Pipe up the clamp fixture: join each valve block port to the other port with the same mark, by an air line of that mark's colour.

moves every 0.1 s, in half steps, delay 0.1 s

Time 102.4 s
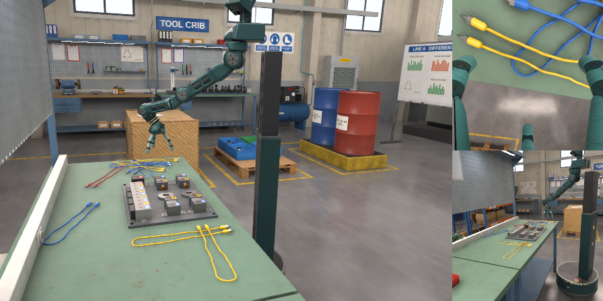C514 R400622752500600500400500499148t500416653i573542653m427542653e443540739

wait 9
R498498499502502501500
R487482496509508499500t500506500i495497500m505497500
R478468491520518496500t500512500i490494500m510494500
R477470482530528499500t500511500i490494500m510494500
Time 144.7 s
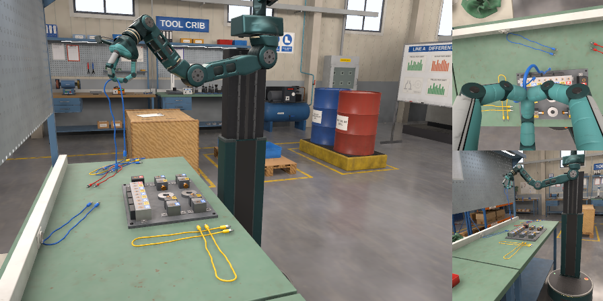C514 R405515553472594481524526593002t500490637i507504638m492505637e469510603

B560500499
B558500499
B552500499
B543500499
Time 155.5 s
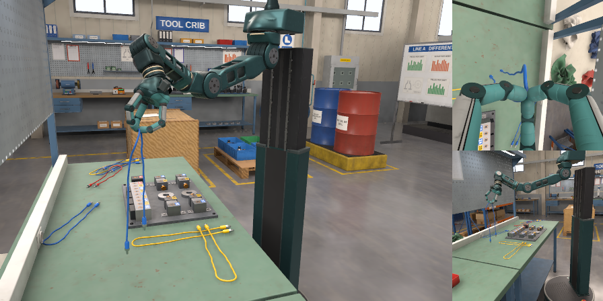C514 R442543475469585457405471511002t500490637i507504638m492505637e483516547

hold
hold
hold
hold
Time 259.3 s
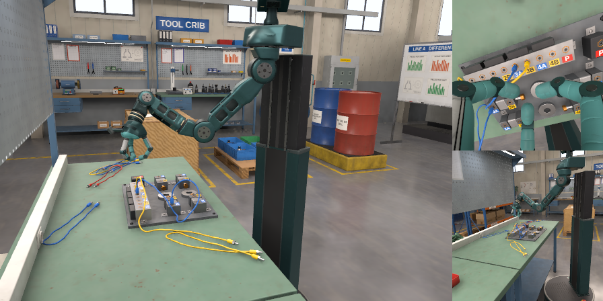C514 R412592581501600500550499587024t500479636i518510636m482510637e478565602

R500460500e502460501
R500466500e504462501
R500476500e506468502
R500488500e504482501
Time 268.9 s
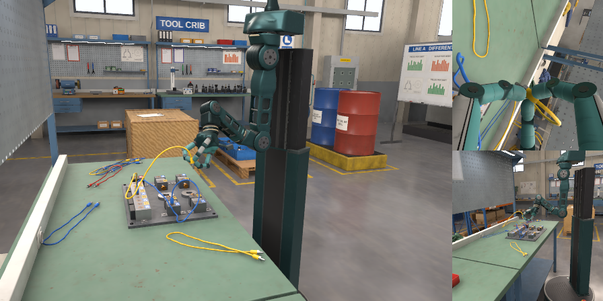C514 R471582541462544419453415476011t500488637i513508639m487507638e536576608

R434532565521460532500m516491487
R438544562525458527500i482490483m517490487
R445552553530456518500m517490486
R452558543534456513500i481489482
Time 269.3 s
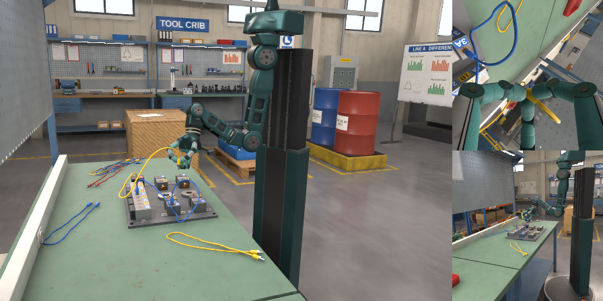C514 R458589555477548415485412454011t500488637i513508639m487507638e526575607

R460564531535456507500m518490485
R470568522537458502500i480489481
R479568512538458500500i480488480m519489484
R488568504539460498500
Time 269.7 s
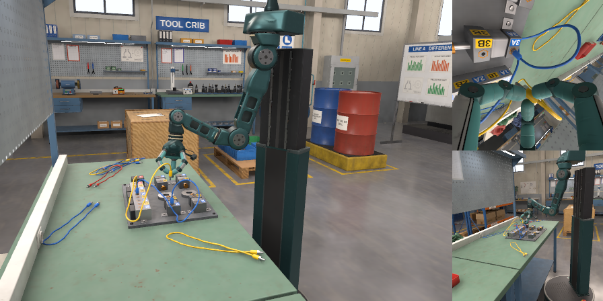C514 R449603563501568426510427433011t500488637i513508638m487507638e512572604

R494560500532466498500t500500499i479488479m519489483
R499546497523476499500m520489483
R501524498515486501500i478487478
Rm520488482
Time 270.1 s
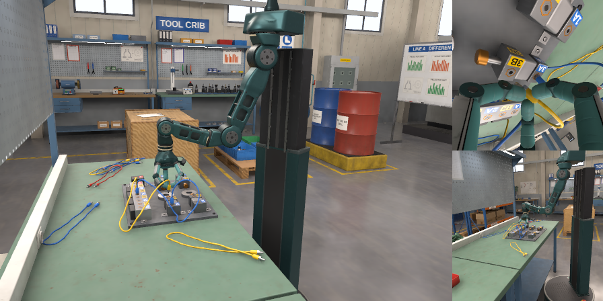C514 R448617564519582447528443422011t500488636i513508638m487507638e505569599

R500500500t500500501i478487477m521488481
hold
Ri478487478m522487479
Rm523487478
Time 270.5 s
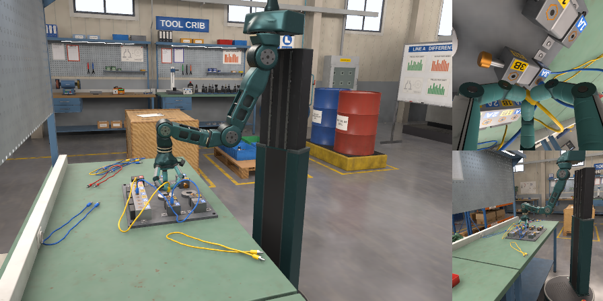C514 R448618564519584449530446422010t500488636i511506636m486508639e505569599

Rm524486477
Ri483490484m523487476
Ri507504513m500500499
Ri515509519m494504503
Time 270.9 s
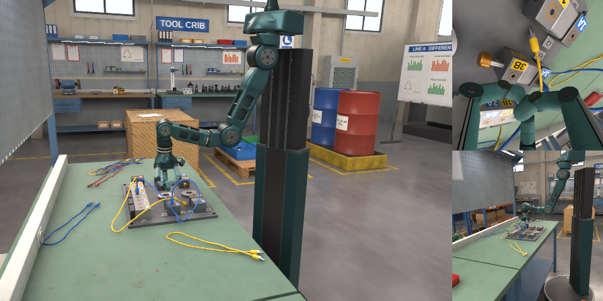C514 R448618564519584449530446422000t500487637i492495615m498501632e505569599

Ri517510519m493504504
Ri513507513
Rt500501499i510506510m500500499
hold
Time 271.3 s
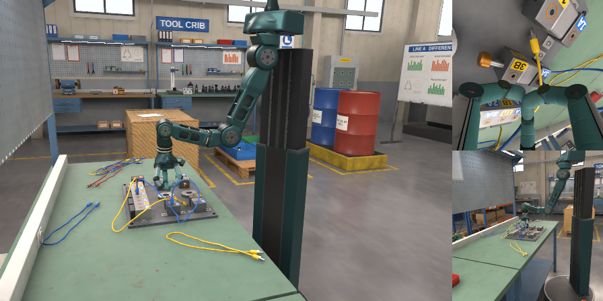C514 R448618564519584449530446422003t500487638i504502630m489506638e505569599

hold
hold
hold
R503494492509506503500t500498500i502501500m498501500
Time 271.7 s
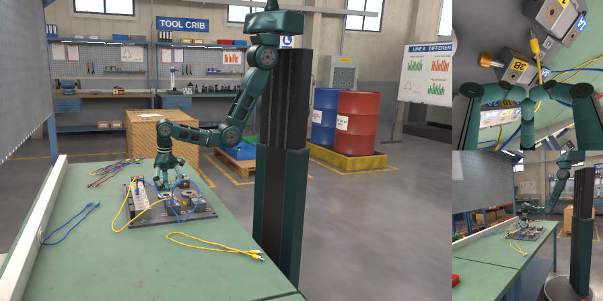C514 R448618564519584449530446422006t500489636i510506636m490506636e505569599

R506488483518510508500t500492500i507504500m493504500
R508488475525514513500t500491500i508504500m492504500
R510492470530518516500
R511502468532520517500
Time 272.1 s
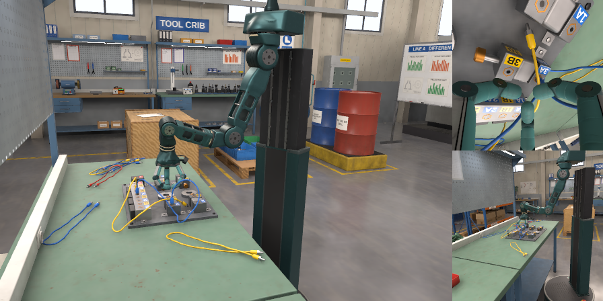C514 R449616561509592461526460412021t500481636i516509636m484509636e507570596

R510514470532518517500
R509518473527514515500
R506516481522512511500
R503508491
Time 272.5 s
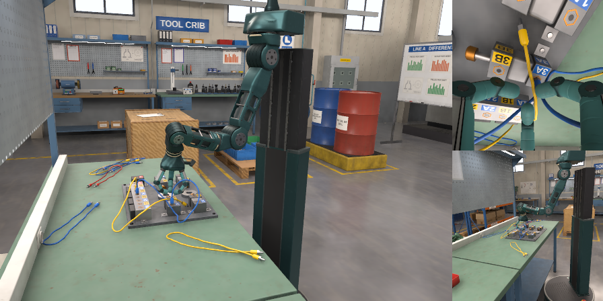C514 R451619555493598482518483403024t500479636i518510637m482510636e510569589

R501502496504502501500
R500500500
hold
R500502500
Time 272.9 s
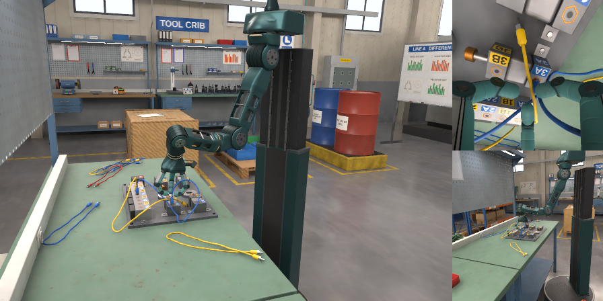C514 R451620554491599486516487402025t500479636i518510637m482510636e510569587

R500512500501500496500
R501524498504500495500
R501530498506500494500
R503528499506500494500
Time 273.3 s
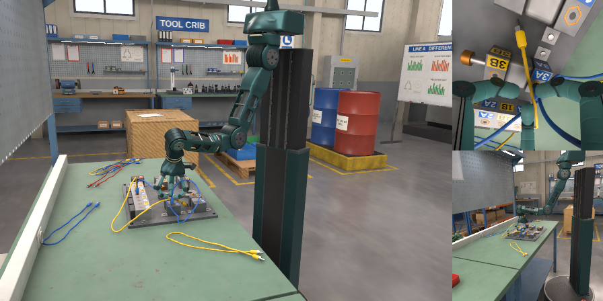C514 R451623554493599488516489402025t500479636i518510637m482510636e509568586

R500520500
R500512500
hold
hold
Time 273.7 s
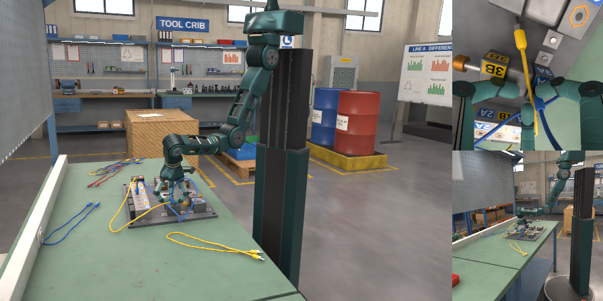C514 R451627554496599490516491402024t500479636i518510637m482510636e507567585

hold
R500502500t500501500i499500500
Rt500506500i496497500m504498500
hold
Rt500505500i498499500m504498500
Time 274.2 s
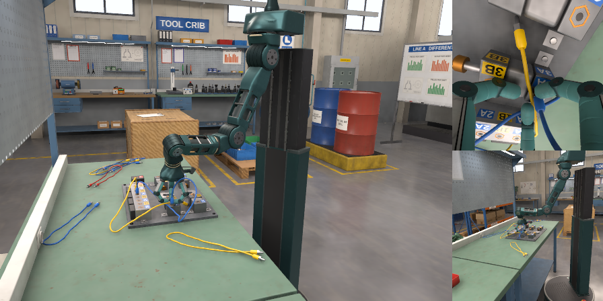C514 R451627554496599490516491402020t500483636i516509637m483510636e508567585

Rt500504500i500500499m504498500
Rt500504500m504498500
Rt500504500m504497500
R500500500t500504500m505497500
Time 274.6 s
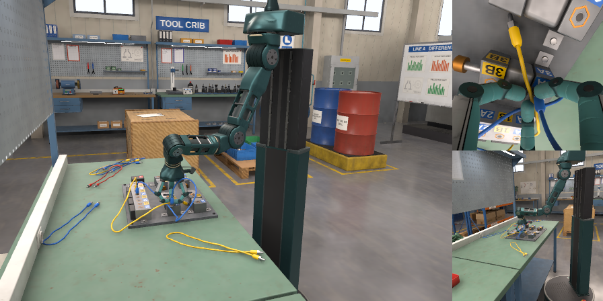C514 R451627554496599490516491402014t500488636i516509637m487508637e508567585

Rt500504500m505497500
Rt500504500m505497499
Rt500505500m501500499
Rt500505500
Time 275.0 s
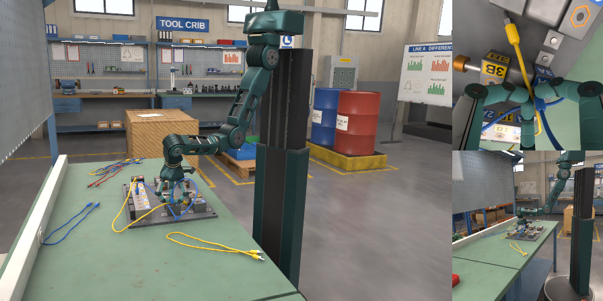C514 R451627554495599490516491402009t500493636i517510637m490506638e508567585

Rt500505500
Rt500501499i498499499m503498498
Rt500502497i495497497m507496496
Rt500504496i492496496m509495494
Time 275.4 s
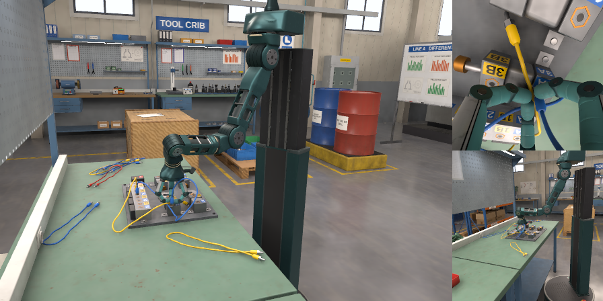C514 R451627554496599490516491402006t500497637i516509636m489506637e508567585

Rt500503498i495497497m507496496
Rt500503498i495497498m507496496
Rt500504497i495497497m508496495
Ri494497496m509495494
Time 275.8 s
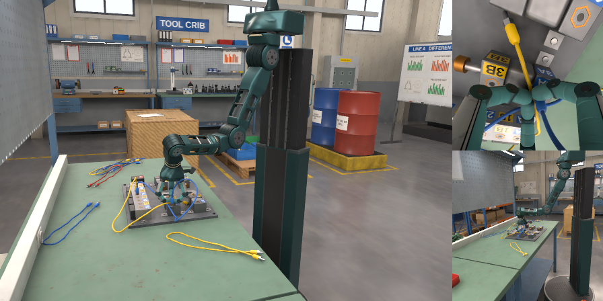C514 R451627554496599490516491402002t500497636i513508635m491505637e508567585

Rt500505496i493496495
R501490498t500506496m510494493
R501474498
R503460499494500506500
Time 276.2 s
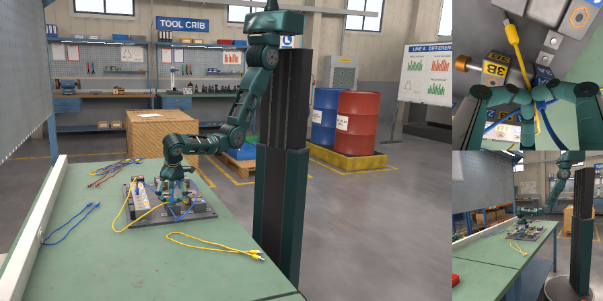C514 R451626555496599490516491402002t500497636i513507635m491505636e508567585

R502454501485500514500
R507454504480500517500
R511458510482500517500t500504497i496497497m507496495
R517470512485500514500t500502499i498499499m505497497
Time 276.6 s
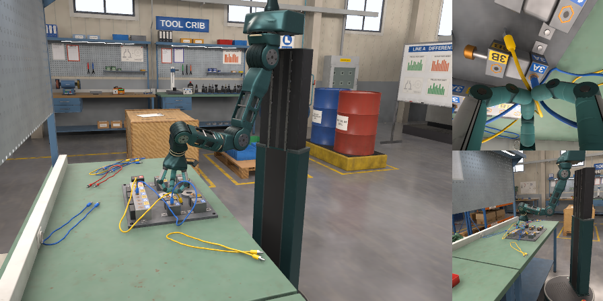C514 R452616555486597479517481403001t500498636i513507635m491505637e512570589

R519484513489500509500
R517494512494500504500
R515502511t500503498
R510504508
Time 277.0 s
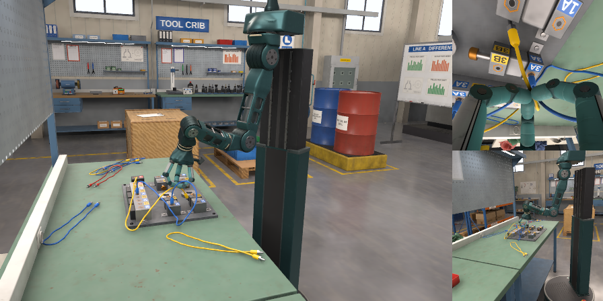C514 R455613557480594472519475405002t500497636i513507636m491505637e520573595

hold
hold
hold
R506482500491504508500
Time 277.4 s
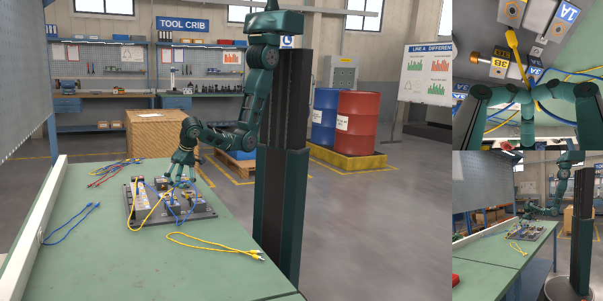C514 R456613558480594472518475405002t500497636i513507636m491505637e521574596

R515466501483508513500
R528468505481510513500
R533480509482512509500
R525504506491512503500
